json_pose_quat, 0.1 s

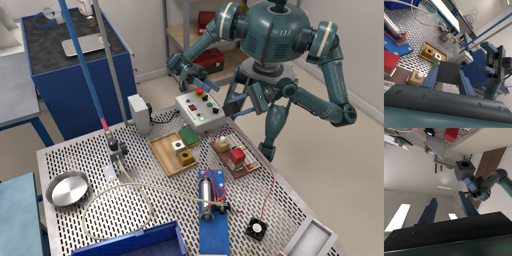R 492 -104 279, 33 94 -8, -85 26 -46, 53. L 487 -12 213, 53 -76 -38, -55 -65 53, 44. Base. Camera 1222 174 892, -61 -30 -73, -45 89 1
{"right": {"position": [0.492, -0.104, 0.279], "rotation": [0.630, -0.556, 0.483, 0.246], "gripper": 0.053}, "left": {"position": [0.487, -0.012, 0.213], "rotation": [0.394, 0.816, -0.145, 0.397], "gripper": 0.044}, "base": [0.000, 0.000, 0.000]}

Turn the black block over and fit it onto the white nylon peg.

{"right": {"position": [0.491, -0.097, 0.294], "rotation": [0.631, -0.555, 0.482, 0.247]}, "left": {"position": [0.485, -0.006, 0.195], "rotation": [0.334, 0.842, -0.178, 0.385], "gripper": 0.034}}
